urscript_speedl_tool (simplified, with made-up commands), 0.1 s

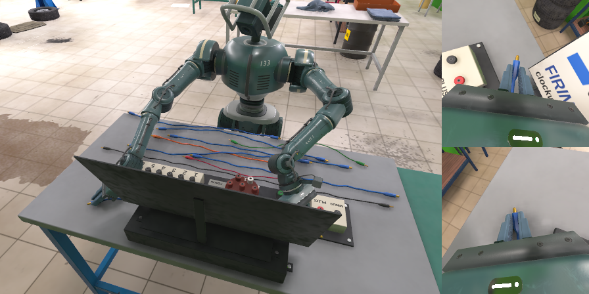R -454 757 586, -72 66 -23, -32 -3 95, 13. L 272 673 426, 45 71 -55, -77 -1 -64, 14. Base. Camera 779, 0 65 76, 100 -1 0

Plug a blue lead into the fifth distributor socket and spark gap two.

right: speedl(in_tool([0.076, 0.003, -0.113, -0.02, -0.20, -0.03]), a=5)
right: rq_move(255)
left: speedl(in_tool([0.066, 0.000, -0.117, 0.00, -0.17, 0.00]), a=5)
left: rq_move(255)
set_base([0.000, 0.000, 0.00])
